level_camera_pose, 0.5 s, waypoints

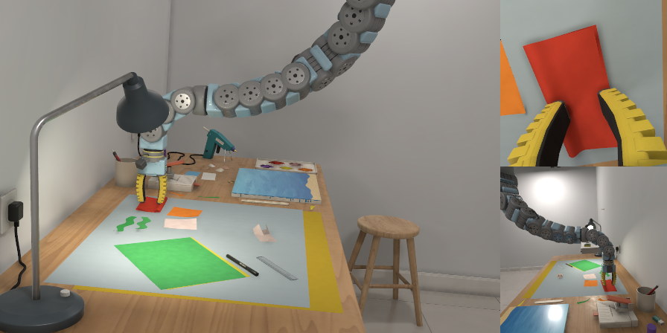R -261 540 1950, 1 100 0, -100 1 2, 37. Base. Camera 555, 2 21 98, 100 -8 0
R435635737501600500400501502037 B500500500

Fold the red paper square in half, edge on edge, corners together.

R435637737500600500400500502036
